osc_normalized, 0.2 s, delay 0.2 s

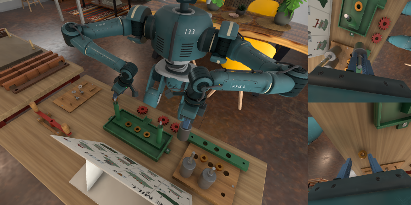R 300 -222 850, -7 -42 -91, 99 -16 0, 49. L 431 169 969, 1 0 -100, -100 5 -1, 16. Base. Camera 846 181 1475, -66 -24 -72, -38 92 5

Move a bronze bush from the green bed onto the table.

[0.002, 0.005, -0.008, -0.038, 0.004, -0.004, 0.11, 0.000, 0.000, 0.000, 0.000, 0.000, 0.000, 1.00, 0.000, 0.000, 0.000]
